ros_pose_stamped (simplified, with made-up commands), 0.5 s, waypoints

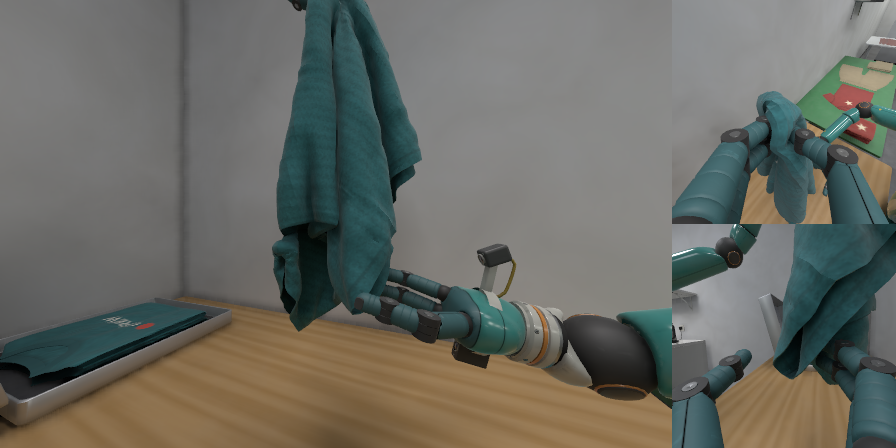R 466 -26 245, 9 97 24, 100 -9 2, 71, tips 0 -45 145, 12 44 147, -12 43 147. L 549 28 660, 29 -85 -45, -96 -28 -9, 0, tips 0 8 145, 12 -3 147, -12 -3 147. Base. Head 2 0. Camera 198 3 319, 100 4 0, 4 -100 0
right_pose: {position: {x: 0.4656, y: -0.0256, z: 0.2450}, orientation: {x: -0.452, y: -0.421, z: -0.585, w: 0.526}}
right_gripper: {position: 0.0713}
right_thumb: {thumb_x: 0.0000, thumb_y: -0.0448, thumb_z: 0.1453}
right_index: {index_x: 0.0115, index_y: 0.0438, index_z: 0.1468}
right_middle: {middle_x: -0.0115, middle_y: 0.0434, middle_z: 0.1466}
left_pose: {position: {x: 0.5488, y: 0.0284, z: 0.6599}, orientation: {x: 0.666, y: -0.531, z: 0.441, w: 0.284}}
left_gripper: {position: 0.0000}
left_thumb: {thumb_x: 0.0000, thumb_y: 0.0083, thumb_z: 0.1450}
left_index: {index_x: 0.0115, index_y: -0.0027, index_z: 0.1471}
left_middle: {middle_x: -0.0115, middle_y: -0.0034, middle_z: 0.1470}
base: {forward: 0.0000, left: 0.0000, turn_left: 0.000}
head: {pan: 0.037, tilt: -0.001}

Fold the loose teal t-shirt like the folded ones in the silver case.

right_pose: {position: {x: 0.4666, y: -0.0166, z: 0.2504}, orientation: {x: -0.452, y: -0.421, z: -0.585, w: 0.525}}
right_gripper: {position: 0.0714}
right_thumb: {thumb_x: 0.0000, thumb_y: -0.0451, thumb_z: 0.1453}
right_index: {index_x: 0.0115, index_y: 0.0441, index_z: 0.1468}
right_middle: {middle_x: -0.0115, middle_y: 0.0441, middle_z: 0.1466}
left_pose: {position: {x: 0.5485, y: 0.0283, z: 0.6603}, orientation: {x: 0.665, y: -0.531, z: 0.442, w: 0.285}}
left_thumb: {thumb_x: 0.0000, thumb_y: -0.0220, thumb_z: 0.1255}
left_index: {index_x: 0.0115, index_y: 0.0226, index_z: 0.1319}
left_middle: {middle_x: -0.0115, middle_y: 0.0221, middle_z: 0.1315}
base: {forward: 0.0001, left: 0.0001, turn_left: 0.000}
head: {pan: 0.036, tilt: 0.000}
